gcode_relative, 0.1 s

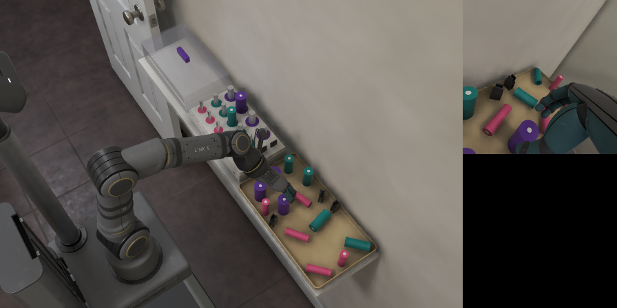R 469 -111 105, 26 5 -96, 20 -98 0, 49, tips 13 8 104, 18 70 105, 3 70 106. Base. Camera 12 -651 1347, 28 48 -83, 83 -56 -4

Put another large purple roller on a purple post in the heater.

G91 G1 X0.0 Y-0.3 Z-0.9 A-0.1 B0.2 C0.2 S48.7
